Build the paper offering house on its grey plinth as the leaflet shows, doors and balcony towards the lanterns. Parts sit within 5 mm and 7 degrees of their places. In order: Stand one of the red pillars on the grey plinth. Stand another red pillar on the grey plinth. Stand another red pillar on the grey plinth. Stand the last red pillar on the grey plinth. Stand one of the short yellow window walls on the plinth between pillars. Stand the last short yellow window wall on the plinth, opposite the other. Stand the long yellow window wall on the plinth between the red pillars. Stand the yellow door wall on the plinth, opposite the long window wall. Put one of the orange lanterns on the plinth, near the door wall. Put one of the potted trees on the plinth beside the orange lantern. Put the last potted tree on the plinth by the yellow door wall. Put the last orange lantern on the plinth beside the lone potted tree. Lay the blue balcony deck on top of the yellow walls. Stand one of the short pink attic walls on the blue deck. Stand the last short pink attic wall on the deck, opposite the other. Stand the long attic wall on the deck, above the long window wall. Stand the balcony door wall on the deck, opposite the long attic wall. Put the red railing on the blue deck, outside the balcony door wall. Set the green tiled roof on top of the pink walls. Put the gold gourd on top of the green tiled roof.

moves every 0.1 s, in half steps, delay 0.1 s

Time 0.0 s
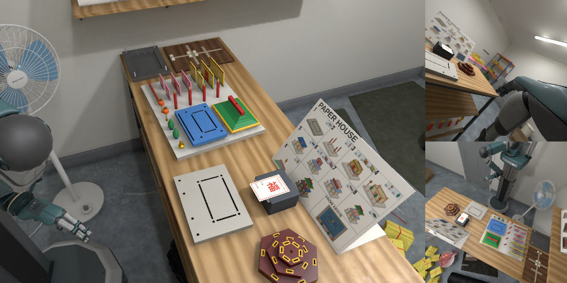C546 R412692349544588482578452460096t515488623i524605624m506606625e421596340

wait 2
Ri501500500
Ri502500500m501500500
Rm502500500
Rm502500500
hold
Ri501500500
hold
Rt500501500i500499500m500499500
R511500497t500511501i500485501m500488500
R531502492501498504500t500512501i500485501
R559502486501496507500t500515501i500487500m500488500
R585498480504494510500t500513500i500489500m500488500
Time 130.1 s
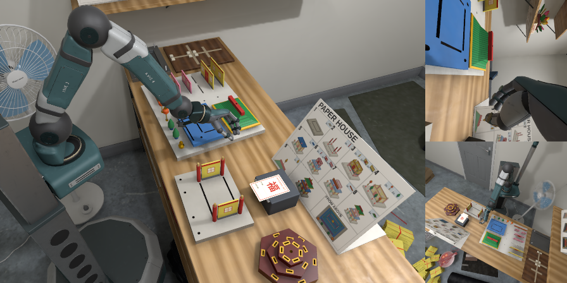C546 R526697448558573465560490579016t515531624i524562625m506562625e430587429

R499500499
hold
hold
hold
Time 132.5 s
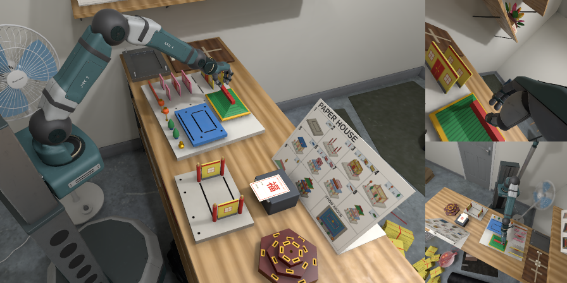C546 R519696533513598515579481559016t515531624i524562625m506562625e435602458

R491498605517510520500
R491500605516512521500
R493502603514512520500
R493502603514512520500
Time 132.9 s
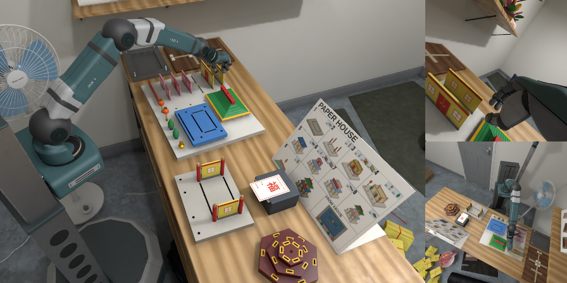C546 R517696555499597525586488550016t515531624i524562625m506562625e437614469

R494506602514512520500
R496510595513512518500
R496514572510510513500
R496516547506506508500
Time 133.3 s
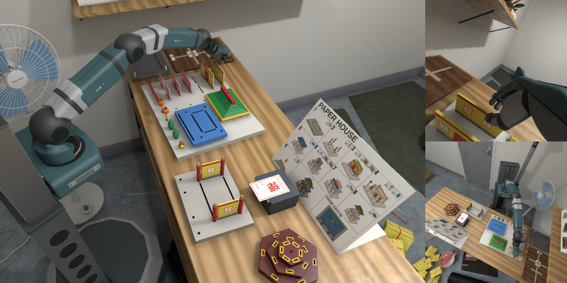C546 R516698575489594532591497542016t515531624i524562625m506562625e439632478

R497510523504504504500
hold
hold
hold
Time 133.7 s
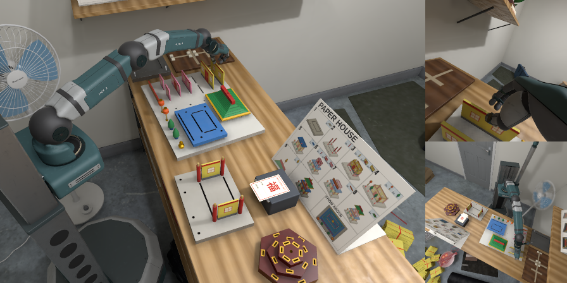C546 R515700578487593534592498540016t515531624i524562625m506562625e440636480

R500520500
R499542499
R497562500
R497570500
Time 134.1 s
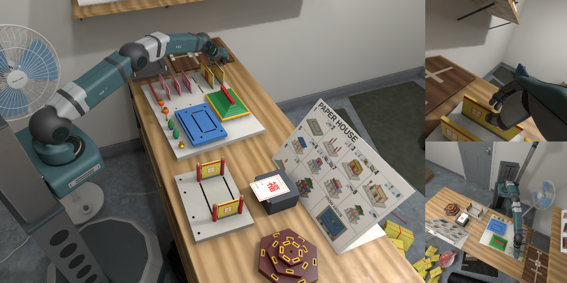C546 R515708578487593534592498540016t515531624i524562625m506562625e440639480

R499560499
R499540499
R499518499
R500506500
